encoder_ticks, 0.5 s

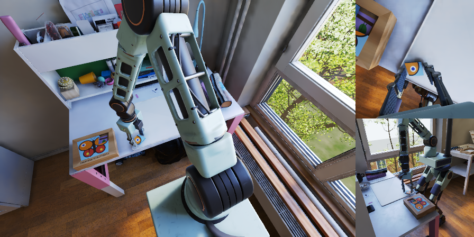R joints -3 43 23 120 -40 24 14, 405 156 31, 0 0 -100, 69 -72 0, 57. Torso joints 284. Base. Head -22 55. Camera -13 108 728, 53 -21 -82, -37 -93 0
2019,2538,2311,3419,1591,2322,2205,57,284,0,0,2048,1798,2674

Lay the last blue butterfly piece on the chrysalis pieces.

2017,2538,2308,3419,1592,2320,2211,45,284,0,0,2048,1798,2674
